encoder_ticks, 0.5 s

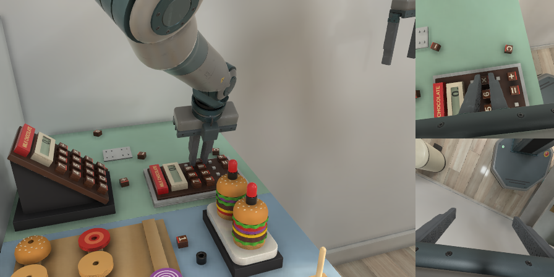R joints 97 -24 144 144 -48 -57 -130, 318 -306 201, 0 0 -100, 0 100 0, 128. L joints 5 67 -57 117 -164 43 50, 399 368 34, 42 -14 -90, -31 -95 0, 17. Torso joints 945. Base. Camera -257 807 460, 74 -52 -43, -58 -81 0
3150,1780,3687,3686,1504,1400,565,128,2100,2806,1395,3382,187,2533,2619,17,945,0,0,2048

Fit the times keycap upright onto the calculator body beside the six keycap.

3149,1781,3686,3686,1505,1399,564,128,2104,2804,1392,3381,193,2540,2615,32,945,0,0,2048
